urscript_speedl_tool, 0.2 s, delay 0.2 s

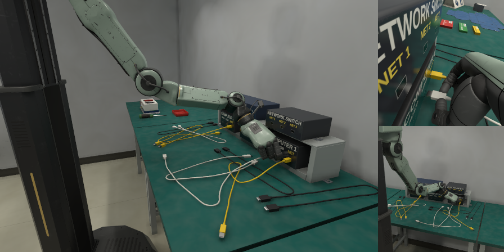R 318 371 752, 42 91 9, 21 0 -98, 1, tips 21 42 128, 24 71 131, 8 54 75, -14 52 67. Base. Camera 1211, -1 30 95, 100 2 0

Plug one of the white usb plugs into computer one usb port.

speedl(in_tool([0.010, -0.001, 0.003, -0.03, 0.10, -0.02]), a=5)
rq_move(255)
set_thumb([-0.005, -0.005, 0.005])
set_index([-0.005, 0.010, 0.005])
set_middle([0.000, 0.000, 0.000])
set_ring([0.000, 0.000, 0.000])
set_base([0.000, 0.000, 0.00])
